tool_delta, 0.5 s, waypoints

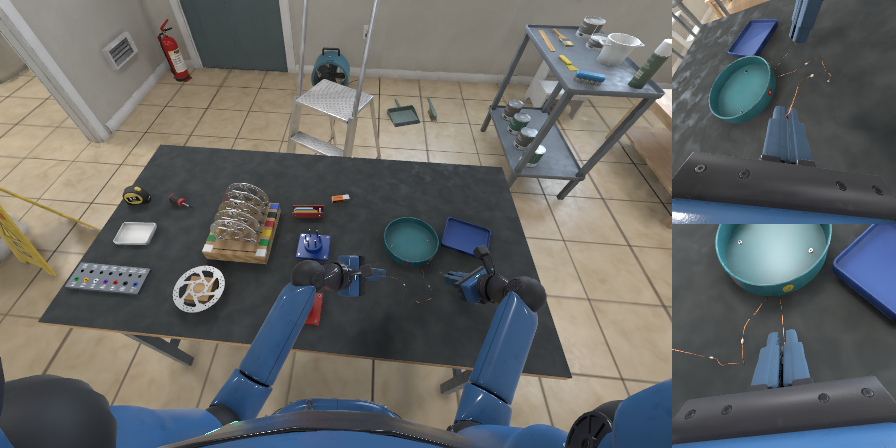R 323 764 371, -33 77 54, 85 0 52, 8. L 113 712 359, 77 55 31, -1 50 -86, 2. Base. Camera 1611, 0 81 59, 100 0 0

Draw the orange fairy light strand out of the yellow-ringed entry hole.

R464497503499520502492 L500500500500500500498
